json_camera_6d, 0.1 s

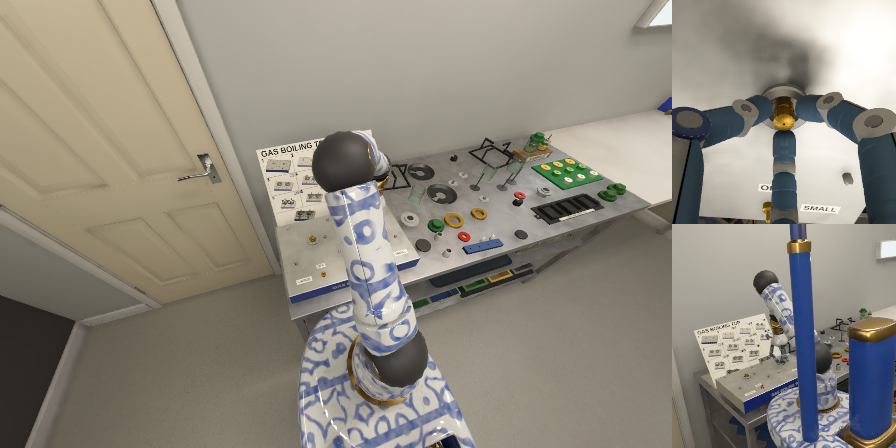R 120 -5 832, 0 64 77, 100 7 -6, 21, tips 0 -18 146, 16 9 146, -16 9 146. Base. Camera 1595, 0 -64 -77
{"arm": {"position": [0.120, -0.005, 0.832], "rotation": [0.089, -0.767, 0.635, 0.996, 0.068, -0.057], "gripper": 0.021, "thumb": [0.000, -0.018, 0.146], "index": [0.016, 0.009, 0.146], "middle": [-0.016, 0.009, 0.146]}, "base": [0.000, 0.000, 0.000]}

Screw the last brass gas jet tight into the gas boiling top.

{"arm": {"position": [0.120, -0.005, 0.832], "rotation": [0.091, -0.767, 0.635, 0.996, 0.070, -0.059], "gripper": 0.012, "thumb": [0.000, -0.014, 0.146], "index": [0.012, 0.007, 0.146], "middle": [-0.012, 0.007, 0.146]}, "base": [0.000, 0.000, 0.000]}
